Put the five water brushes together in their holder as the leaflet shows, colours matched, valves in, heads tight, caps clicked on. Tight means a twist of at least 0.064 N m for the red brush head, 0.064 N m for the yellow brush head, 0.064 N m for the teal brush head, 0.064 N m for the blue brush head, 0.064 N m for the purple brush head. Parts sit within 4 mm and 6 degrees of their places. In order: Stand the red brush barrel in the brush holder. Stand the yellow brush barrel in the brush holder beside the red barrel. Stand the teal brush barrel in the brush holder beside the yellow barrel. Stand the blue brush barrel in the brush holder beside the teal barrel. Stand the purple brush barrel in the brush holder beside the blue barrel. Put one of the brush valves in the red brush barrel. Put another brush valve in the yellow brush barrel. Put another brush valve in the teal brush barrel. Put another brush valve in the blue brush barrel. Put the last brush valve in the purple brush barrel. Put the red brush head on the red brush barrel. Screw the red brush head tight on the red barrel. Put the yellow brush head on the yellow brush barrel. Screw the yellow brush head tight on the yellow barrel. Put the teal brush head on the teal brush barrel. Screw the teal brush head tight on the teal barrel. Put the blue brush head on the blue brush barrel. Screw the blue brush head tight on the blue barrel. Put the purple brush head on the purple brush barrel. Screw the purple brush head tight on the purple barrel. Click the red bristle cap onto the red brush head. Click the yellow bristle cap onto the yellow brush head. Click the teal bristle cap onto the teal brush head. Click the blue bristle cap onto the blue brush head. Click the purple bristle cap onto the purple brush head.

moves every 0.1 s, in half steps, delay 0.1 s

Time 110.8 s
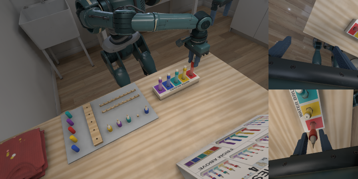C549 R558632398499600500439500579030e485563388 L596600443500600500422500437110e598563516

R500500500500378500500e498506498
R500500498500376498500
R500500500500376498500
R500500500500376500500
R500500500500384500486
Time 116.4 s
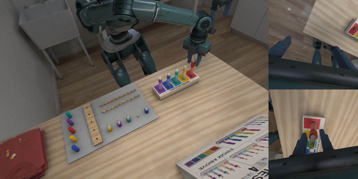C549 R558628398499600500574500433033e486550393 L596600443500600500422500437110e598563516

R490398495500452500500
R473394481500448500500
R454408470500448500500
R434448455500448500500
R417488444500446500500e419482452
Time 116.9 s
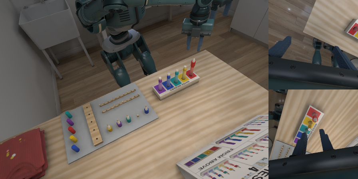C549 R551604393500600499596500471033e474540388 L596600443500600500422500437110e598563516

R407518439500446502500
R407530439500448502500
R407536441500448500500
R409538439500448500500
R409536439500448500500
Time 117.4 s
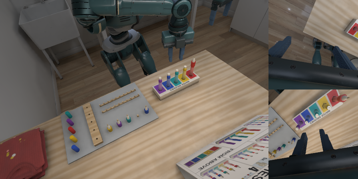C549 R527610377500600500598500519033e450542375 L596600443500600500422500437110e598563516

R409536441500448502500
R407536441500446502500
R409536439500446502500e415526486
R409536439500448500500e417526492
R409534441500448500500
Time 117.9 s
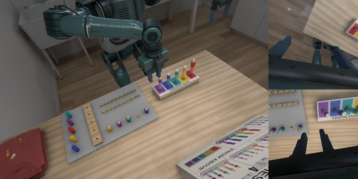C549 R503619361499600500578501562033e427550370 L596600443500600500422500437110e598563516

R407536439500448500500
R409536439500446500500
R409536439498446500500
R409536441498448502500e438526511
R409536441500448502500e447524513
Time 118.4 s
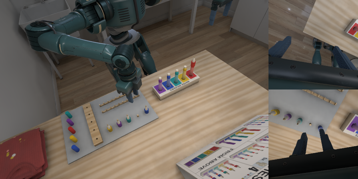C549 R478629345499600500540500591033e408559371 L596600443500600500422500437110e598563516

R409536439500446500500e449526515
R409536441500446500500e455526514
R415534444498448500500
R436532457498458500500
R459530472500470500500
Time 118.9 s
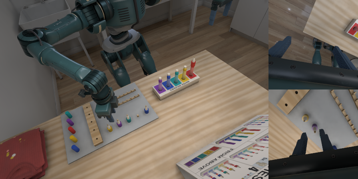C549 R455638330499600500495500600033e397565374 L596600443500600500422500437110e598563516

R481516487500482502500
R494506496
hold
hold
R500520502500502500500
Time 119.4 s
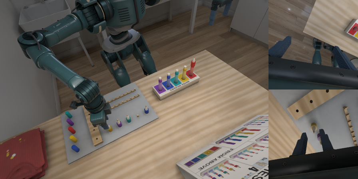C549 R451641328498600501484499599033e397566374 L596600443500600500422500437110e598563516

R500540502
R500552502498502500500
R500552502498502500495
R500548502
R500540500
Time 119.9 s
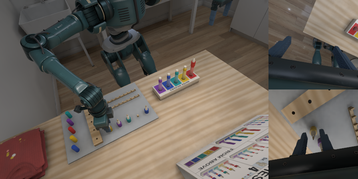C549 R451652328498600500485500599028e399570373 L596600443500600500422500437110e598563516

R500524500
hold
hold
R500498500500500500484
hold
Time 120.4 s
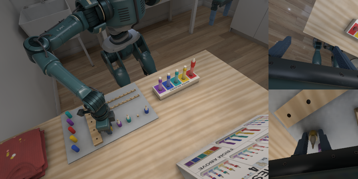C549 R451656328498600500485500599027e400570373 L596600443500600500422500437110e598563516

R500500500
hold
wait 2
R500476500500490500490
R502446500500478500500
R506418504500468500500
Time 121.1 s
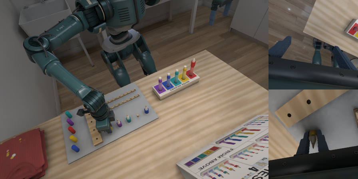C549 R451653328498600500481500598020e398569373 L596600443500600500422500437110e598563516

R512404509500464500500
R533404522502460500500
R552418535502460500500
R571442548500460502500e528472491
R583466556500460500500e541470486
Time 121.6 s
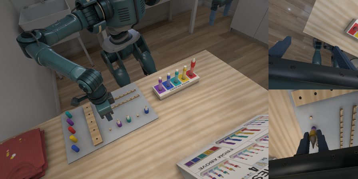C549 R460631334499600500449500586020e399563374 L596600443500600500422500437110e598563516

R591480559500458500500e553478481
R593488561502460500500e559482481
R593490563502460500500
R591490561500460500500
R591490561500460498500
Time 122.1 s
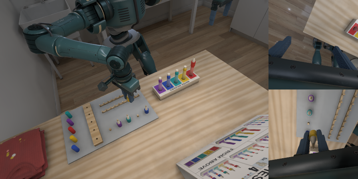C549 R484626350498600500421499561020e415558369 L596600443500600500422500437110e598563516

R591490561500460498500
R591488561502460500500e582480496
R591488561502460500500
R593488561500460498500
R591490561500460498500
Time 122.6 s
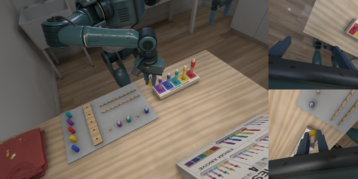C549 R508623366498600500404498529020e436554368 L596600443500600500422500437110e598563516

R591490561500460500500
R591490561500460500500
R591488559500460498500
R591490559500460498500e590498531
R589498560500460500500e590502537
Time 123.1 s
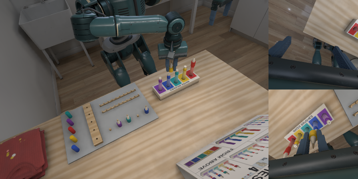C549 R532620382499600499400499492020e461554374 L596600443500600500422500437110e598563516

R583512556500460500500e584510540
R558526537500468498500e557520527
R529532519500478498500
R508522506500488498500
R502508500
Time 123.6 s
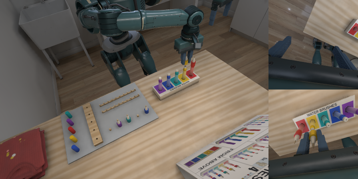C549 R547625392499600499407499465020e474558380 L596600443500600500422500437110e598563516

hold
hold
R500502500
R500508500
R500512500
R500512500
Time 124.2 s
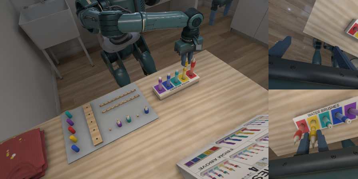C549 R547626392499600499407499464020e474559380 L596600443500600500422500437110e598563516

R500510500
R500512500
R500510500
R500506500
hold
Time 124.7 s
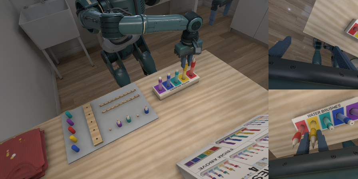C549 R547629392500600499407499464020e474560380 L596600443500600500422500437110e598563516

hold
hold
R500504500500454500500
R500506500500410500500
R500510500500392502500
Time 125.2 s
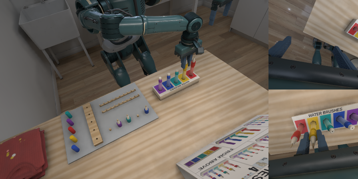C549 R547630392500600499423499437020e474562379 L596600443500600500422500437110e598563516

R500510498500390500500
R500510500500388500500
R500508500500404500500
R500506498498484502500e500498502
R500506498500568502500
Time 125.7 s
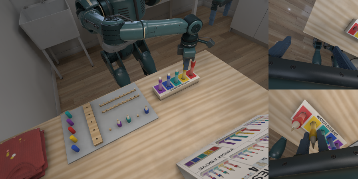C549 R547631393499600500485500401020e474565379 L596600443500600500422500437110e598563516

R498506498500614500500
R498506500500624500500
R498506500500626500500e502484504
R500506500500626502500
R500506500500626502500
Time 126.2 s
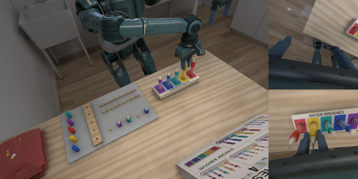C549 R547631392499600499406499465019e475561380 L596600443500600500422500437110e598563516

R500506500500626500500
R500506500500626500500
R500508500500626500500
R500508500500628500500e502484506
R500508500500628500500e500482506
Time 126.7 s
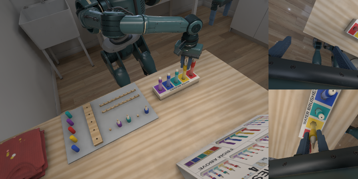C549 R547631392499600499428499569019e475558381 L595600443500600500422500437110e598563516

R500508500500626500500e502486506
R502508500500626500500e504486508
R502508500500626500500e504486508
R502508500500626498500e502482508
R500508500500626498500
